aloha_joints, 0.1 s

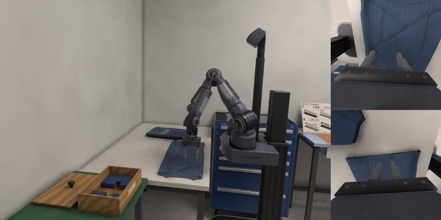R joints 14 35 -6 110 -30 32 -82, 417 -324 77, 0 0 -100, -100 3 0, 24. L joints -49 58 -61 124 -123 -34 42, 367 188 82, 0 0 -100, 100 -1 0, 60. Torso joints 572. Base. Camera 266 1645 614, 18 -97 -17, -98 -18 2
[-0.851, 1.016, -1.062, 2.162, -2.144, -0.593, 0.725, 0.54, 0.250, 0.619, -0.103, 1.912, -0.526, 0.556, -1.432, 0.22, 0.572, 0.000, 0.000, 0.000]

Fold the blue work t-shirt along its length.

[-0.851, 1.016, -1.062, 2.162, -2.144, -0.592, 0.725, 0.54, 0.238, 0.631, -0.114, 1.893, -0.506, 0.562, -1.385, 0.25, 0.572, 0.000, 0.000, 0.000]
